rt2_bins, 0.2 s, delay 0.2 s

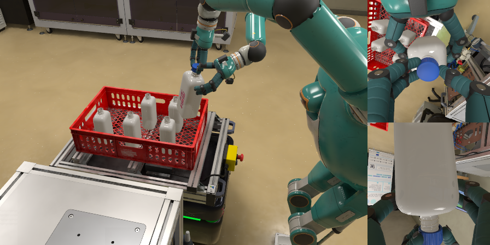R 556 20 1027, 82 42 -38, -51 85 -15, 75, tips 0 -48 145, 12 44 147, -12 44 146. L 547 27 1091, 17 -7 -98, -37 92 -13, 24, tips 0 22 144, 12 -19 146, -12 -20 147. Camera 380 974 1589, 17 -77 -61, -98 -22 0

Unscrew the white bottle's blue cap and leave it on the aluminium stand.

0 128 128 128 128 128 128 132 128 121 131 128 134 130 128 134 130 126 130 140 131 128 112 235 128 133 130 128 125 129 128 124 130
